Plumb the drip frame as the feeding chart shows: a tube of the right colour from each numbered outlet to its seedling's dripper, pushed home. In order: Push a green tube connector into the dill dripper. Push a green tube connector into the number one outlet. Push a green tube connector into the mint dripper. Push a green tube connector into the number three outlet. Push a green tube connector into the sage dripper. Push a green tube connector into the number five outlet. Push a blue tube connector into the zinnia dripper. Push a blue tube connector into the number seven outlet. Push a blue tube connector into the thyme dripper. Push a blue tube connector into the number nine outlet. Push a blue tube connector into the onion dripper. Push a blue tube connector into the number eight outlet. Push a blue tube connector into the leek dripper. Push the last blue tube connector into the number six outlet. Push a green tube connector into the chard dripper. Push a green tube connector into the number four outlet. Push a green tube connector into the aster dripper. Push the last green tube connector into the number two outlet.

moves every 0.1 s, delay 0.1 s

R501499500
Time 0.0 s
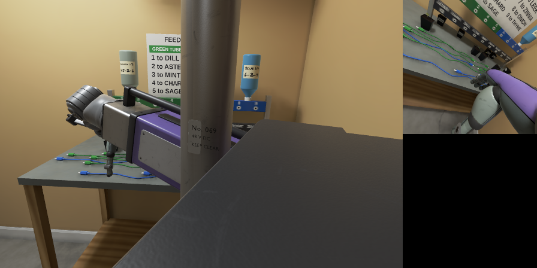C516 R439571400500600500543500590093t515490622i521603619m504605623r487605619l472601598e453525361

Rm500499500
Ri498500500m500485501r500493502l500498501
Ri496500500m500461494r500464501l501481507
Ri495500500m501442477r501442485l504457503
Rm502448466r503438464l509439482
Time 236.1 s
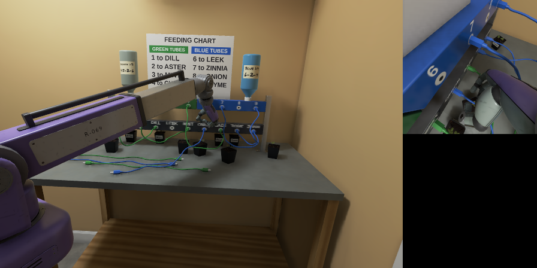C516 R500562505454581537588547507009t518528604i518568605m506536586r491531578l482532569e483515462

R476457486501484497500
R473458491502483497500
R469463494502483497500
R464468496501482498500
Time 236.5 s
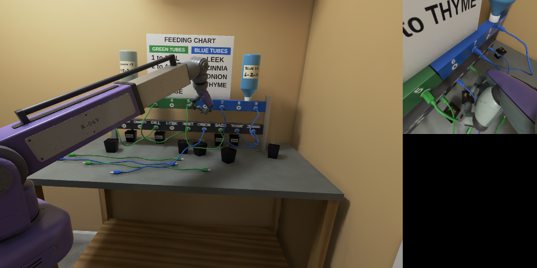C516 R491545499451583529587542526009t518528604i518568605m506536586r491531579l482532570e477501455

R458479498501483498500
R452490500501484498500
R451500500501484498500
R454505500501484498500
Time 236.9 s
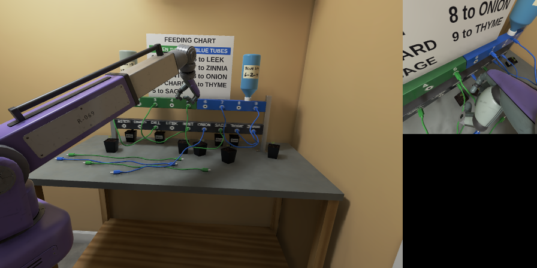C516 R473536497449584518579538548009t518528604i518568605m506536586r491531579l482532570e465494453

R456506499502483498500
R457503499502484499500
R461498500502489500500
R470494500501494500500
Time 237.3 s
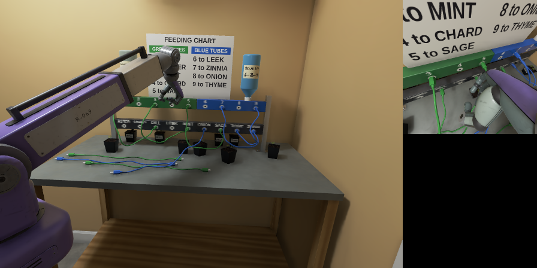C516 R454538496449586508567534566009t518528604i518568605m506536586r491531579l482532570e451497451

R483495500
hold
hold
hold
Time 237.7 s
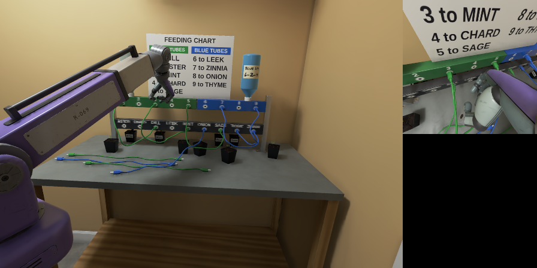C516 R445537496449586506563533570009t518528604i518568605m506536586r491531579l482532570e445496451

hold
hold
B500497500
B500490500
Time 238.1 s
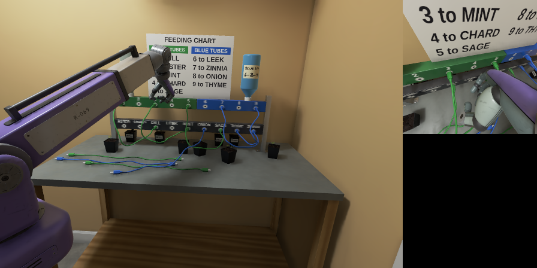C516 R446537496449586506563533570009t518528604i518568605m506536586r491531579l482532570e445496451

R501499498 B500479500
B500467500
B499457500
B499448500
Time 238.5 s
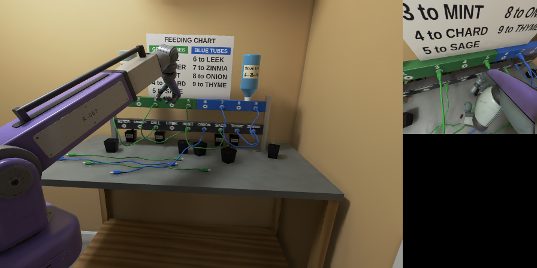C516 R455537492449586506563533570009t518528604i518568605m506536586r491531579l482532570e453496447

B499441500
B500437500
B500434500
B499433500
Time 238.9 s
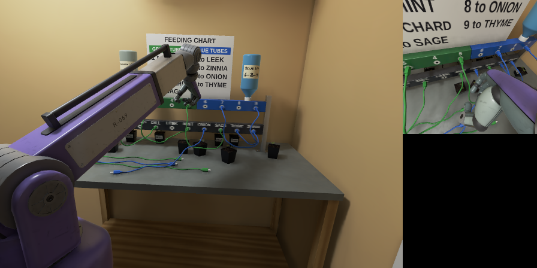C516 R478537480449586506563533570009t518528604i518568605m506536586r491531579l482532570e475496437

B499435501
B499439501
B500444500
B500450500
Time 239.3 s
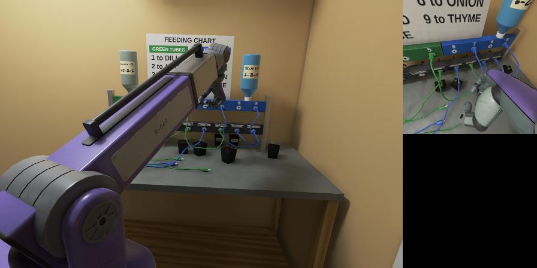C516 R502537469449586505563533570009t518528604i518568605m506536586r491531579l482532570e499496425

B500461500
B499472500
B499483500
hold
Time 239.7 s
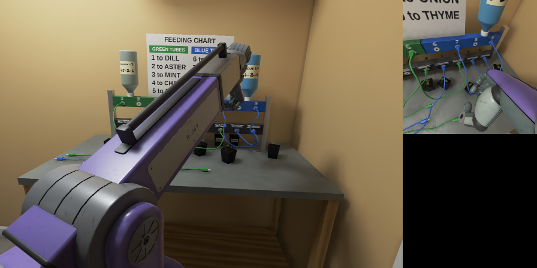C516 R517537462449586506563533570009t518528604i518568605m506536586r491531579l482532570e516496417

hold
hold
hold
hold
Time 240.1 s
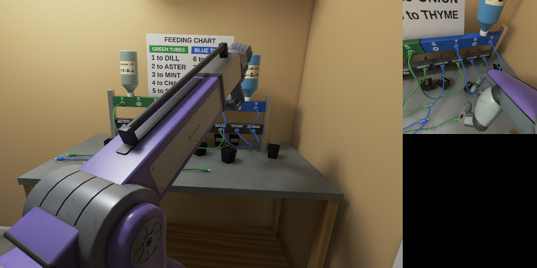C516 R517537462449586505563533570009t518528604i518568605m506536586r491531579l482532570e516496417

R491504498501496500500
R480509498501492500500
R470514498502489499500
R463517498502486499500
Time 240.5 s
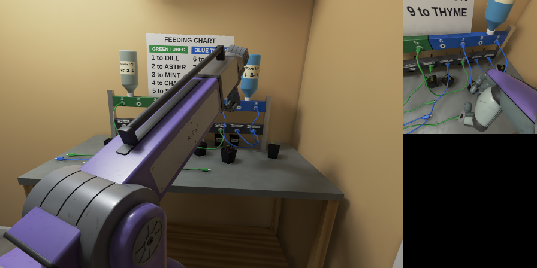C516 R511539461449586503558532575009t518528604i518568605m506536586r491531579l482532570e514498416

R457519498503483499500
R453520498503482498500
R451521496503481498500
R450521496504481499500
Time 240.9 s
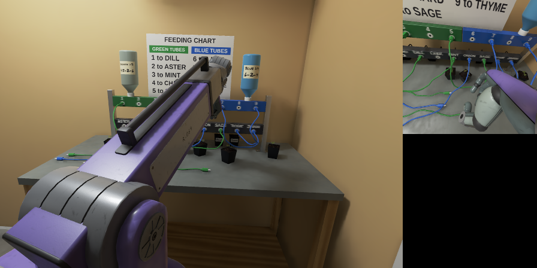C516 R492548460452588494538527588009t518528604i518568605m506536586r491531579l482532570e502506415

R450522495505481500500
R450522493505481500500
R450522492505481501500
R449524492504481501500
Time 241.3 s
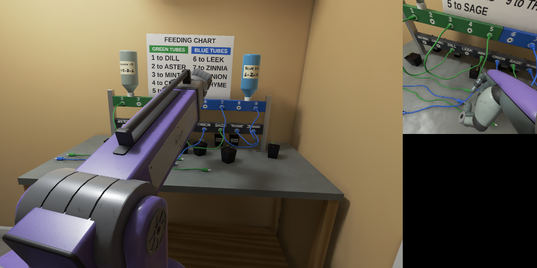C516 R471558457456589486512521597009t518528604i518568605m506536586r491531579l482532570e489515413

R451524492504481501500
R452524492505481501500
R452524493505481502500
R452525493504481502500
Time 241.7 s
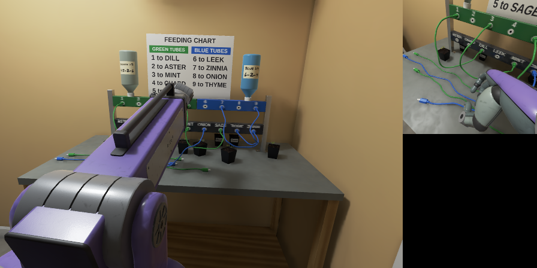C516 R450569453460589480484515598009t518528604i518568605m506536586r491531579l482532570e476526412

R453526493504481502500
R455526493504481502500
R459525494503484502500
R467521495502487502500
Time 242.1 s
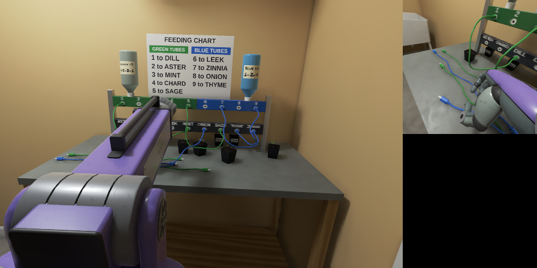C516 R430581449464590474457509590009t518528604i518568605m506536586r491531579l482532570e464536413

R476517495501491501500
R484513496500494501500
R492507497
hold
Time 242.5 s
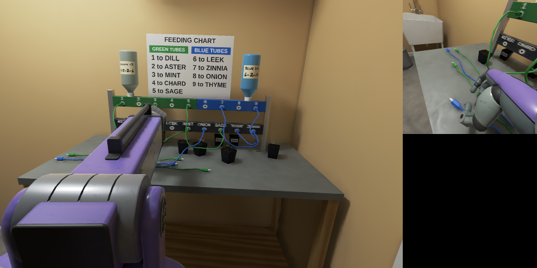C516 R420588447467590471446508584009t518528604i518568605m506536586r491531579l482532570e457543415

hold
hold
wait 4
R499506497501499500500
R496514495
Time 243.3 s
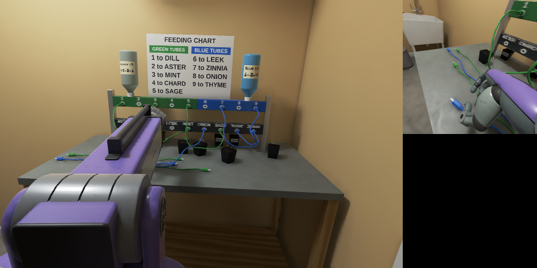C516 R420588447466589471446507584009t518528604i518568605m506536586r491531579l482532570e456545415

R492523492
R490528490
R492523492
R495515495
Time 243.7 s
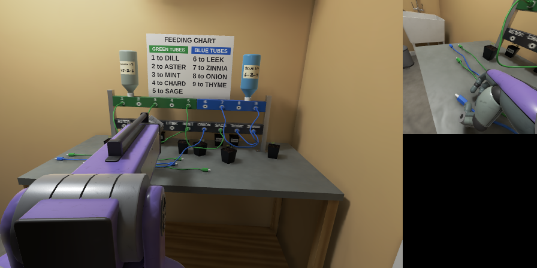C516 R417597444467590471446507584009t518528604i518568605m506536586r491531579l482532570e454551412

R498508497
R499504498
R500502499
hold
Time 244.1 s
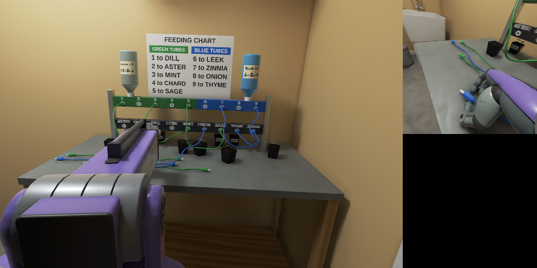C516 R415602443467590471446507584009t518528604i518567605m506536586r491531579l482532570e453555411

hold
Rt500503500i500497500
Rt500505500i500496500
Ri500496500
Ri500496500
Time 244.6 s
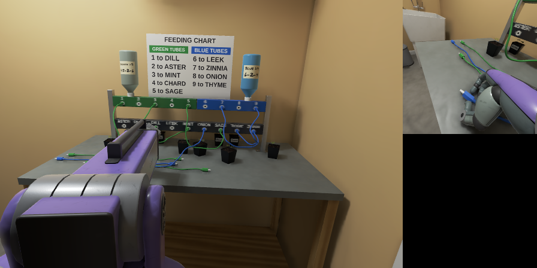C516 R415602443467590471446507584004t518531604i518564604m506536586r491531579l482532570e453555411

R501500499t500502500i501496499
Rt500502500i501496499
Rt500501499r500500499
Rt501509494i502490494m500499497r500499496l501500498
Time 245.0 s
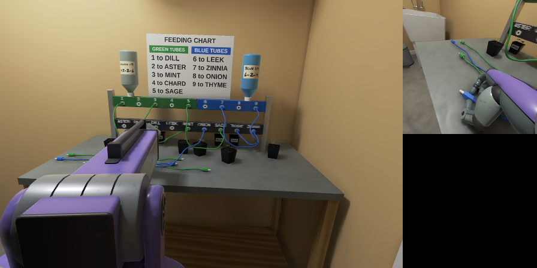C516 R416602443467590471446507584001t518533604i519561604m506536586r491531579l482532570e453555411

Rt501513493i502487492m500498496l501499496
Rt501508496i501492495m500498496r500499496l502499496
Rt501509496i500492496m500498496r500499496l502499496
Ri500493497m500498496r500499496l501500496
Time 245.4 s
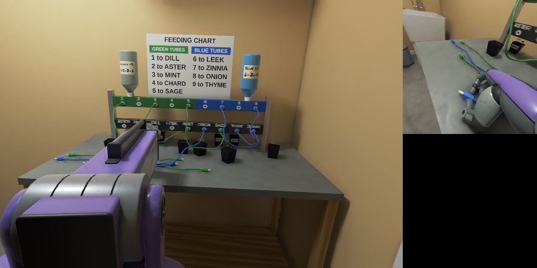C516 R416602443467590471446507584000t518535603i520558602m506534583r491530575l483531566e453555411

Rm500499496r500499496l501499496
Rt501510494i502490495m500499496r500499496l501499496
Rt501512492i502488493m500499496r500499496l500500496
Rt501514491i502486491m500499496r500499496
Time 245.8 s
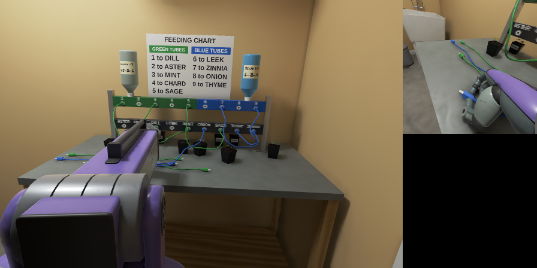C516 R416602443467590471446507584000t518536604i520559603m507533578r492529571l484530561e453555411

Rt501516489i503485490m500499496r500499496
Rt502518487i504483488m500500496r500500496l500501498
Rl501499505
Rl501499505
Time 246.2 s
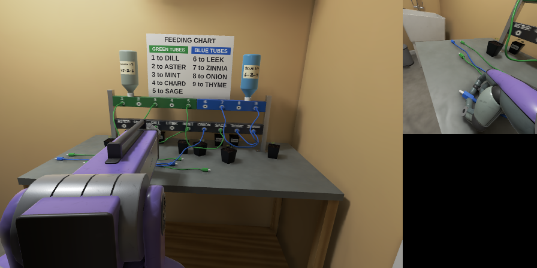C516 R416602443467590471446507584000t518536604i519558603m507532573r492528567l483531557e453555411

hold
Rl501500504
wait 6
R502492500499501500500
R504481501499502499500
